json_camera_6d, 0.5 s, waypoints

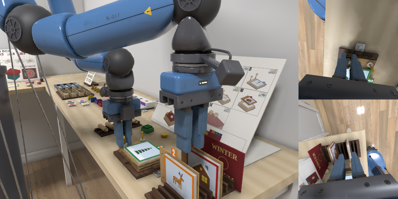R 71 73 381, 2 97 26, -86 15 -49, 19. L -73 118 626, 2 96 26, 86 -15 49, 14. Base. Camera 317, -2 -97 -26
{"right": {"position": [0.071, 0.073, 0.381], "rotation": [0.515, 0.213, -0.831, -0.857, 0.152, -0.492], "gripper": 0.019}, "left": {"position": [-0.073, 0.118, 0.626], "rotation": [-0.513, -0.214, 0.831, 0.858, -0.152, 0.490], "gripper": 0.014}, "base": [0.000, 0.000, 0.000]}

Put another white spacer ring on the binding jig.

{"right": {"position": [0.072, 0.107, 0.390], "rotation": [0.515, 0.213, -0.831, -0.857, 0.152, -0.492], "gripper": 0.019}, "left": {"position": [-0.074, 0.118, 0.627], "rotation": [-0.512, -0.211, 0.833, 0.859, -0.151, 0.490], "gripper": 0.029}, "base": [0.000, 0.000, 0.000]}
